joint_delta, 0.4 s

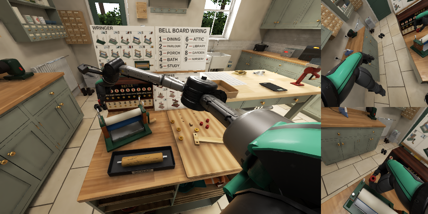R joints 86 22 -76 67 -106 59 -141, 641 -5 269, -6 30 -95, 98 22 0, 6, tips 15 31 124, 16 60 125, 7 45 62, -10 42 56, -22 41 51. L joints 7 120 25 105 113 -74 26, 420 338 505, 0 0 -100, -100 0 0, 96, tips 15 12 123, 21 -106 124, 4 -106 125, -13 -107 122, -28 -104 102. Torso joints 360. Base. Head -29 35. Camera 90 -42 574, 70 -40 -59, -49 -87 1

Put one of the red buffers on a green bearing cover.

R496493499495499492498494t501514496i502487496m500500500r500499501l500500500 B500500500
